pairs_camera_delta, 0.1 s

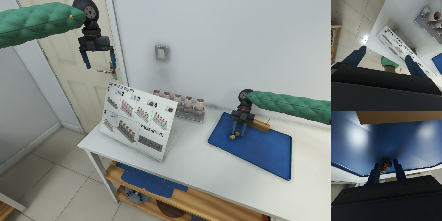R 405 126 821, -24 97 4, 92 24 -30, 36. L -298 -209 676, 0 77 63, 100 0 0, 110. Base. Camera 641, 0 -77 -63

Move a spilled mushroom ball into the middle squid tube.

R: position x=+0 y=+2 z=+1 rotation rx=+0.1 ry=+0.0 rz=+0.0 | L: position x=+0 y=+0 z=+0 rotation rx=+0.0 ry=+0.0 rz=+0.0 | base forward=+0 left=+0 turn_left=+0.0
